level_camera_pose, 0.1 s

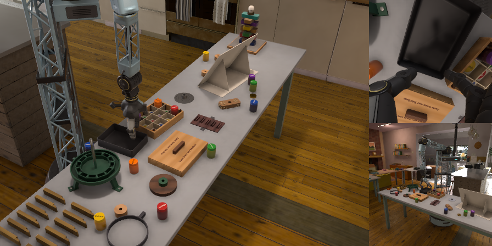R -225 1088 1433, 1 100 5, 11 -5 99, 57, tips 0 -41 176, 30 124 157, 0 39 178, -30 124 157. Base. Camera 1194, 1 59 81, 100 -1 0
R444772608501600505511495599057t500500500i500500500m500500500r500500500 B500500500

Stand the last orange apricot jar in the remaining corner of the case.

R444772595501600505511495599058t500499500i500499500r500499501
